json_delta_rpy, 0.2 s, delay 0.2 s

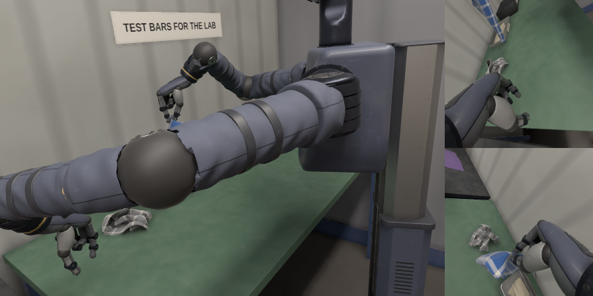R 528 -73 323, 12 4 -99, 96 26 13, 0, tips 13 35 124, 17 51 125, 6 45 63, -11 43 56, -22 42 51. L 544 368 134, -7 0 -100, -2 100 0, 21, tips 15 -22 124, 15 -73 125, 6 -43 74, -10 -40 66, -21 -39 59. Base. Camera 83 809 530, 29 -90 -31, -96 -28 -9

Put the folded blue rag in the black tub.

{"right": {"position": {"x": -1.9, "y": -42.1, "z": 3.0}, "rotation": {"roll": 0.1, "pitch": -0.3, "yaw": -5.0}}}
